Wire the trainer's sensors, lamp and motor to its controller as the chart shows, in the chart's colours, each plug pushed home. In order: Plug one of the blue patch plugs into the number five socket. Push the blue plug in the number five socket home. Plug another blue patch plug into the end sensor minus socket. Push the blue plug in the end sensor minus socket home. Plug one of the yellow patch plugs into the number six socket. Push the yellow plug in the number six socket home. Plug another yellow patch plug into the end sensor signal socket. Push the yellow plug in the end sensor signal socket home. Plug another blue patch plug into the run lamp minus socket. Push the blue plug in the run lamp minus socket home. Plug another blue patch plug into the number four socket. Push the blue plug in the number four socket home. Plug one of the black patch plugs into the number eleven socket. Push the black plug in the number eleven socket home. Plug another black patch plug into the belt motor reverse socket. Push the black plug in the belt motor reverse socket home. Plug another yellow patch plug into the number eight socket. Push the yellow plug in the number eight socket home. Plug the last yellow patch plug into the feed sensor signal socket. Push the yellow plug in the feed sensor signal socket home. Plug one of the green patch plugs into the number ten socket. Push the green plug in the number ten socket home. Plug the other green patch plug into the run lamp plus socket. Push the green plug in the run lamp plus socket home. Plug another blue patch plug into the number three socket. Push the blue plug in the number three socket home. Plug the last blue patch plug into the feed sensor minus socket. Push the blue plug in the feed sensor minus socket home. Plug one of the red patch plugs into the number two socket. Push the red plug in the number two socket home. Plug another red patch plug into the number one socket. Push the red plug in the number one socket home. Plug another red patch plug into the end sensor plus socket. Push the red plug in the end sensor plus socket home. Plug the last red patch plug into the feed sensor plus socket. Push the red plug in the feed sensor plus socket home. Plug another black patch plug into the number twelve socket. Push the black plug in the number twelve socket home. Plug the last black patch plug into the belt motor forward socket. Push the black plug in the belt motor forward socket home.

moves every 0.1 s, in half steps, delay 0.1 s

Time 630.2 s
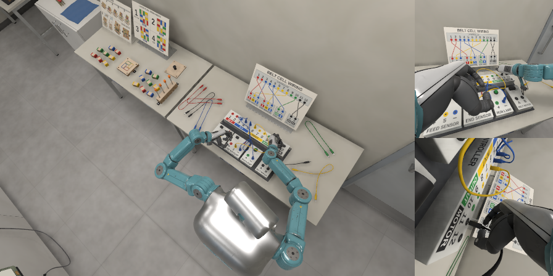C565 R576867400579554530464500593007t518531607i518563608m506543573e580823301 L494830385558571461444500417009t518470606i518436608m506456574e399827343

hold
R498500502500498498500t500502500i500498500
Rt500505500i501495500
hold
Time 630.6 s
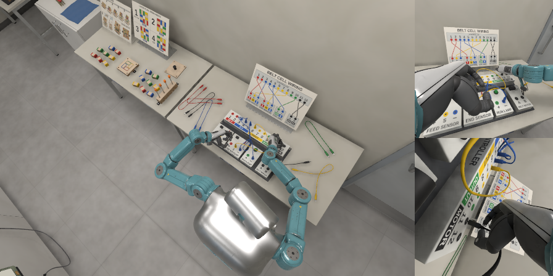C565 R576866401579553531464500593004t518533607i518561608m506543574e580823301 L494830385558571461444500417009t518470606i518436608m506456574e399827343

Ri501495500
Ri500495500
Rt500501500i500495500
Rt500502500i500495500
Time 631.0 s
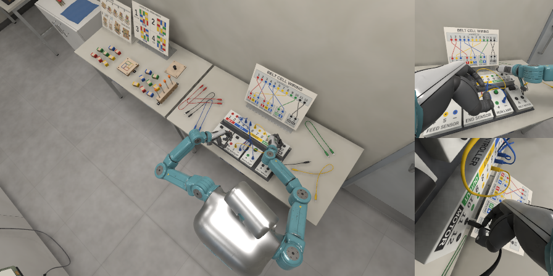C565 R576866401579553531464500593000t518536607i519555608m506543574e580823301 L494830385558571461444500417009t518470606i518436608m506456574e399827343

Rt500500499i500498499
R500504500t501504496i501495496m500500498
R502506500t501510494i502490493m500500497
R500508498t501511494i502489493m500500497
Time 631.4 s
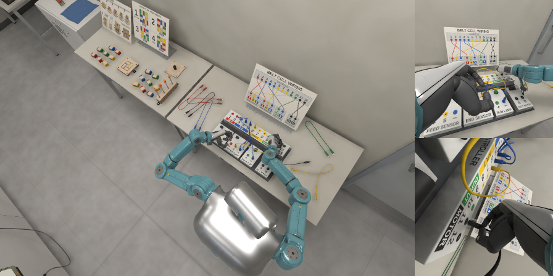C565 R576866401579553531464500593000t518536606i520554608m506543572e580823301 L494830384558571461444500417009t518470606i518436608m506456574e399827343

R502512496i502489494m500500497
R502514496498500500500m500500497
Rm500500497
Rm500500497
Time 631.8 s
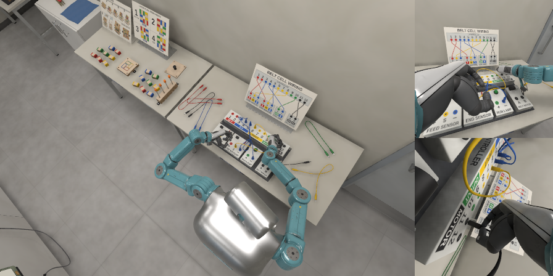C565 R576867401579552531463500593000t517537606i519553608m506543568e580823301 L494830384558571461444500417009t518470606i518436608m506456574e399827343

hold
Rm500500497
hold
R504514500
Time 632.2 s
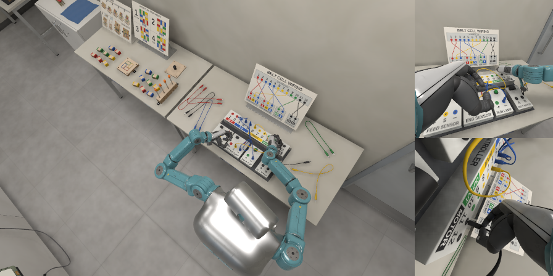C565 R576867401579552531463500593000t517537606i519553608m506543565e580823301 L494830384558571461444500417009t518470606i518436608m506456574e399827343

R504516500m500501498
R504518498
R504520497
hold
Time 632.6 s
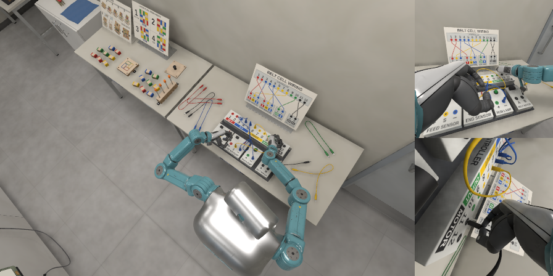C565 R576867401579552532463500593000t517537606i519554608m506544563e580824301 L493830384558571461444500417009t518470606i518436608m506456574e399827343

hold
R504516498
hold
hold
R502506500t501509495i502491494m500501501
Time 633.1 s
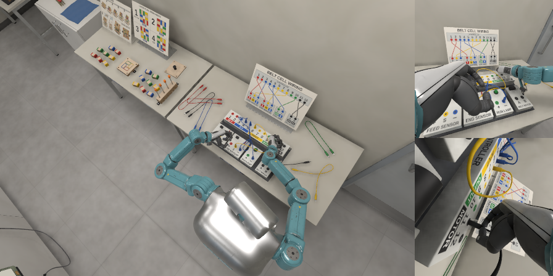C565 R576868401579552531463500593000t517537606i519553608m506544563e580824301 L494830384558571461444500417009t518470606i518436608m506456574e399827343

R500502500t501502499i501499497m500501504
R498498500t500495501i499508499m500499509
R496492500500498498500t500492501i498511500m500499506
R492480497t500491501i498511501
R491470495t500496500i499505501m500500502
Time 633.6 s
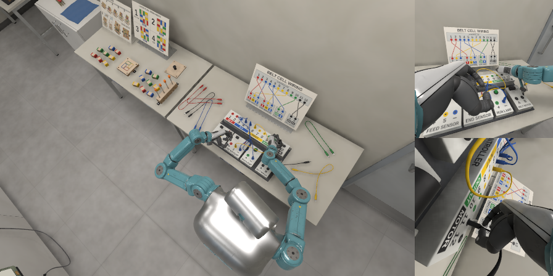C565 R575867401579552532463500593007t517531606i518562607m506544570e580823301 L494830385558571461444500417009t518470606i518436608m506456574e399827343

R487460494
R485458494m500500504
R488472497m500500502
Rm500500502
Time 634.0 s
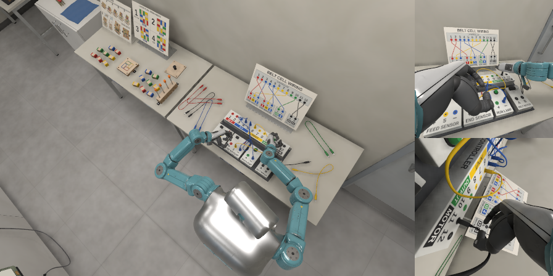C565 R572859400579552532463500593010t518529606i517565608m506544573e582820302 L494830385558571461444500417009t518470606i518436608m506456574e399827343

R500498500
hold
hold
R508516503t500501500i500498499
R513532506t500506498i501494497m500500498
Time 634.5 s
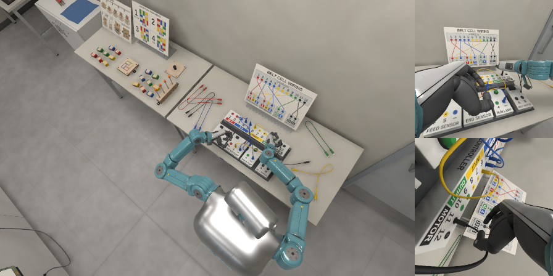C565 R572858400579552532463500593010t518529606i517565608m506543574e582820302 L494830385558571461444500417009t518470606i518436608m506456574e399827343

R515540506t500501499i500498499m499500500
R514538504t501506498i501495498m500500498
R510524503t500499501i500501501m500500501
Rt500501500i500498500m501500500
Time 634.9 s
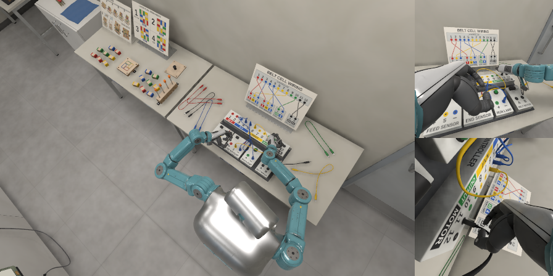C565 R575866401579552532463500593003t518534605i518561606m506543573e580824301 L494830385558571461444500417009t518470606i518436608m506456574e399827343

Rt499497502i499502502m500500502
Rt500498501
hold
Rt500505500i501495500
R500498500t500505500
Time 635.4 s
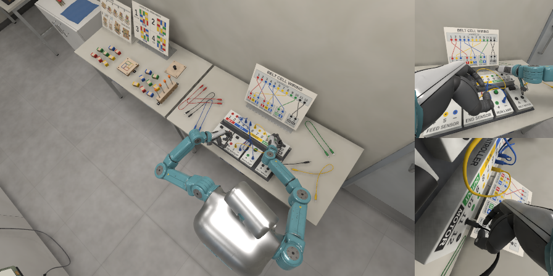C565 R576867401579552532463500593006t518531606i518562608m506543575e580824301 L494830385558571461444500417009t518470606i518436608m506456574e399827343

Ri501495500
Rt500502500i500495500
Ri500495500
Rt500501500i501495500
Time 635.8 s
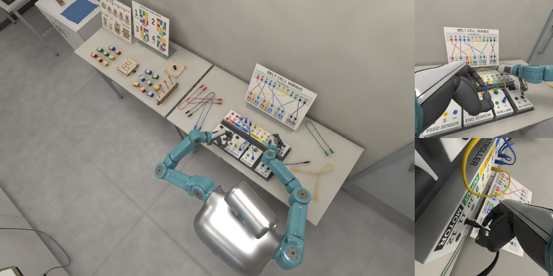C565 R576866401579552532463500593000t518536607i519555608m506543575e580824301 L494830385558571461444500417009t518470606i518436608m506456574e399827343

Rt500502500i501495499
Rt500503500i500499500
Rt500504500
R502504498t500501498i500497498
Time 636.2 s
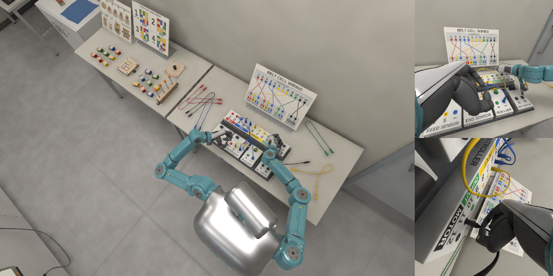C565 R575866401579552532463500593000t518537607i519553609m506543575e580824301 L494830385558571461444500417009t518470606i518436608m506456574e399827343

R502508498t500503498i501494497m500500498
R502510498m500500497
R502510498500500500500t501504498m500500497
Rt501505498i501494497m500500497
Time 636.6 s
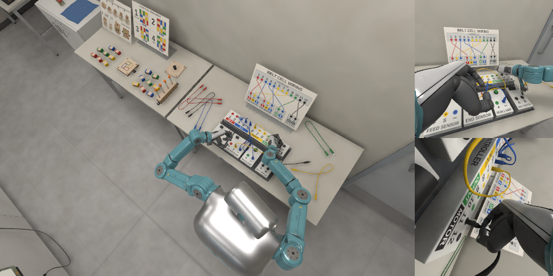C565 R576867401579552532463500593000t517537606i519553608m506543572e580824301 L494830384558571461444500417009t518470606i518436608m506456574e399827343

Rm500500497
Rt501506497i501493496m500500497
Rm500500497
R502510500t502507496i502492495m500500497
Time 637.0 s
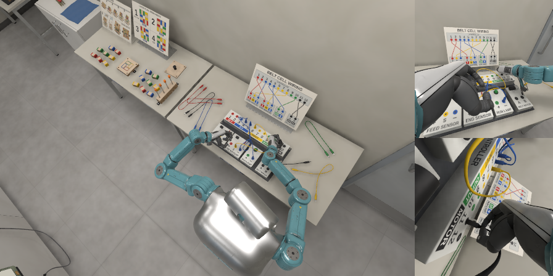C565 R576867401579552532463500593000t517538606i519553608m506543569e580824301 L494830384558571461444500417009t518470606i518436608m506456574e399827343

R502510502t502508496m500501498
R502512502i502491495m500501498
R502514502
R502516500t502509496i499489493m500500499
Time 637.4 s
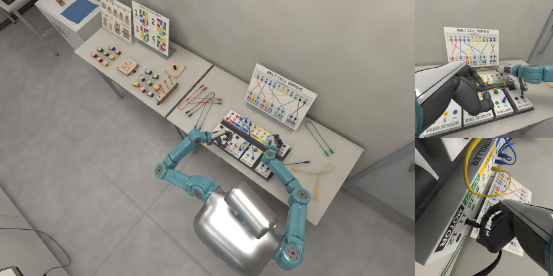C565 R576867401579552532463500593000t516538606i521553609m506544566e580824301 L494830384558571461444500417009t518470606i518436608m506456574e399827343

hold
Rt503510495i501489492m500500499
hold
Rt503511495i501488492m500501498
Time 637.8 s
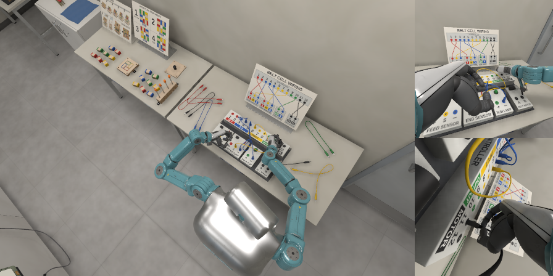C565 R576867401579552532463500593000t515538605i519553608m506544565e579824301 L494830384558571461444500417009t518470606i518436608m506456574e399827343

hold
hold
R502514500
hold
R500516498
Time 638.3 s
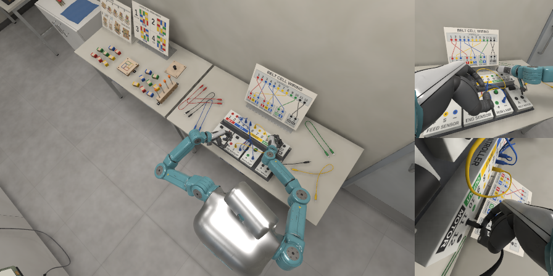C565 R576867401579551532463500593000t515538605i520552608m506545563e579824301 L494830384558571461444500417009t518470606i518436608m506456574e399827343

R500518498
R502518500
hold
R500518500
R498518498
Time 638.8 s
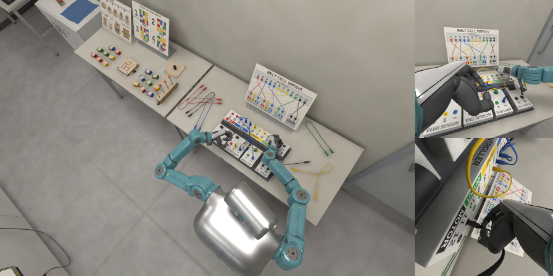C565 R576867401580551532463500593000t514538605i520552608m506545563e579825301 L494830384558571461444500417009t518470606i518436608m506456574e399827343

R500518496
R502518496
hold
R502518498e495516495
hold
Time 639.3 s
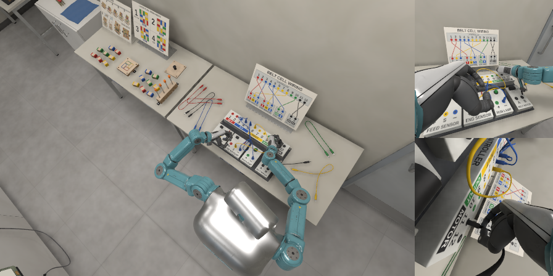C565 R576867401579551533462499593000t514538605i520552608m506545563e579825301 L493830384558571461444500417009t518470606i518436608m506456574e399827343

hold
hold
R500510498500500500500t504509496i501491494
R500502500t504502499i500499497m500499504
R498498500t503494501i498508499m500499508
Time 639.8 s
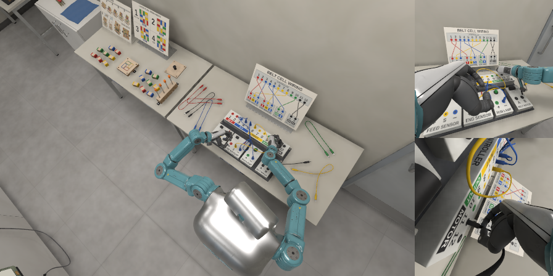C565 R576867401579551533463499593000t515538605i521553609m506545563e579826300 L494830384558571461444500417009t518470606i518436608m506456574e399827343

R496494498t502490502i497512499m500501507
R492482497t502490503i498512500m500500506
R488468497t501495500i499506500m500499504
R487460494t500499499
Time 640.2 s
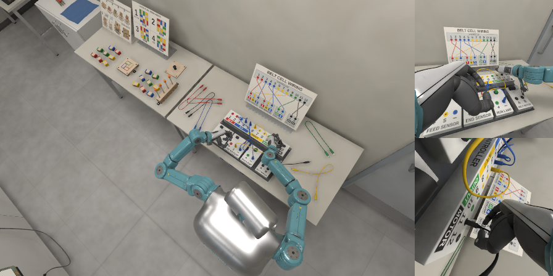C565 R574864401579551532462499593011t518529607i518565607m506545572e580825301 L494830385558571461444500417009t518470606i518436608m506456574e399827343

R485458494
R490472497
hold
R500500500
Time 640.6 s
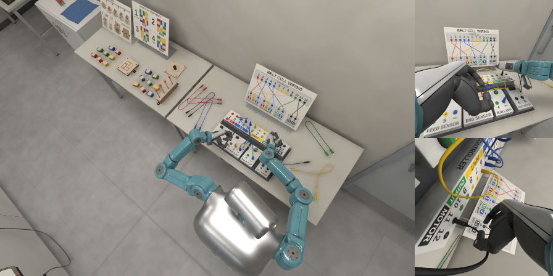C565 R572858400579551533462499593011t518529606i518565607m506543574e581823301 L494830384558571461444500417009t518470606i518436608m506456574e399827343

hold
hold
hold
R481484492t500501500i500499500 L514488498498494498500
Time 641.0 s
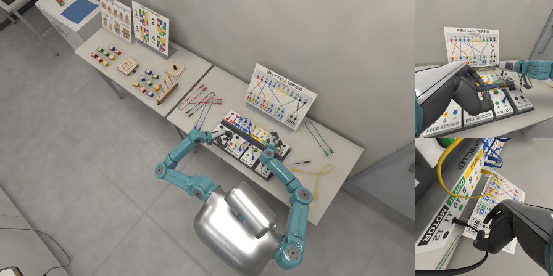C565 R572858400579551532462499593011t518529606i518565607m506543574e581823301 L494830385558571461444500417009t518470606i518436608m506456574e399827343

R468464482500500502500t500504499i500496499m500500499 L533476496497488492500
R478442465503504512500t500502500i500499500m500500501e529478495 L559464493500486480500
R504430448503510527500t500505498i501496498m500500498e556470485 L581460494504486468500
R527428427501516540500t500498501i500501501m500500501e574476467 L597462495505490458500
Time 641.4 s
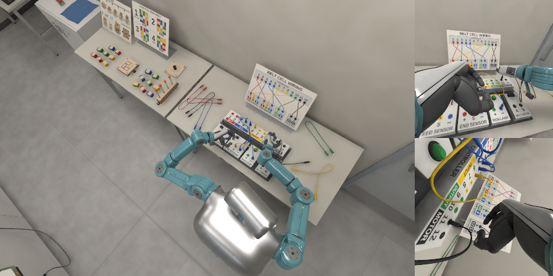C565 R568851396578554532463497593007t518531606i518563607m507543573e584821301 L501826384566566464450503414009t518470606i518436608m506456574e399825346

R543434408498518548500t500498501 L601470496503494454500
R550444399496520552500 L593482495499496458500e535506542
R552456397496522554500 L583492494494496467500e554544537
R552468401496524552500 L586504492487492474500
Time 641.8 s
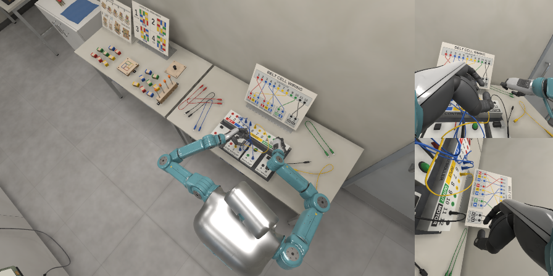C565 R576837375556580522479487597008t518530606i518564608m507543574e604819288 L523818384585543469458519411009t518470606i518436608m506456574e407826357

R550476405496524550500 L596514489478490479500
R550482403498526550500 L609526485469486490500
R554484400500528552500 L615538479461480503500
R557488396502530553500 L614550473462476518500
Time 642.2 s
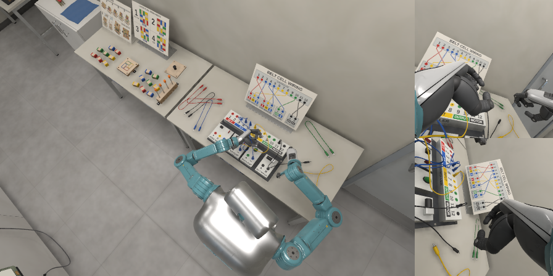C565 R585832355527595514501485599009t518530606i518564608m507543574e614824271 L544822381592528471468507406009t518470606i518436608m506456574e436851358

R555492392502530551500e539522390 L608560471462472528500
R556494388504532549500 L603568468470470535500
R558496384508532549500 L597574467477472540500
R558500382510532548500 L590580468487474541500e623492480
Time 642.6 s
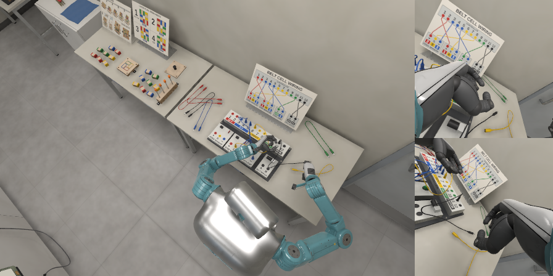C565 R596830332494599515528487595009t518530606i518564608m507543574e622829245 L567835376590539481489478403009t518470606i518436608m506456574e469859354

R556502384513530546500 L586584468495476540500e598472504
R551502395513526540500 L578586473504480533500e577466511
R543502410512522532500e465486355 L571586478509484527500e569476494
R536500420511518525500e450518397 L567588482512488522500e562490471
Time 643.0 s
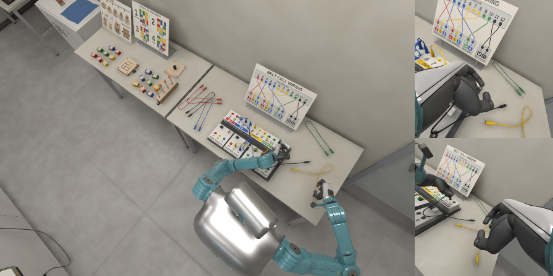C565 R606830310469591528550491586009t518530606i518564608m507543574e618828210 L584854371579561494511476404009t518470606i518436608m506456574e487853354

R535502424511516524500e436548430 L565590482516492516500e555496462
R538504422511518525500e428560447 L560592483519496510500e547500459
R538506420513518528500 L556588489520500504500e537500464
R535504426511516527500 L545578491518502500500e529494479
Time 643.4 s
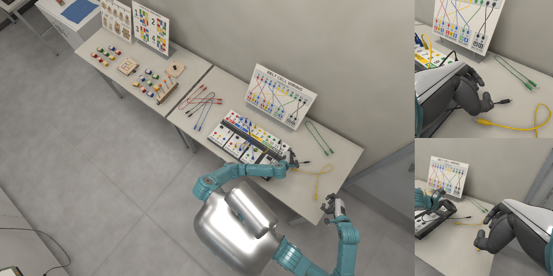C565 R614830294457581540562493578009t518530606i518564608m507543574e603839198 L598873368572569506518489402009t518470606i518436608m506456574e498852346

R527502441509514523500 L533564494517504496500e523488495
R519502462506510519500 L522544499513504495500e514488500
R510502483 L510522501506502497500e506494501
hold
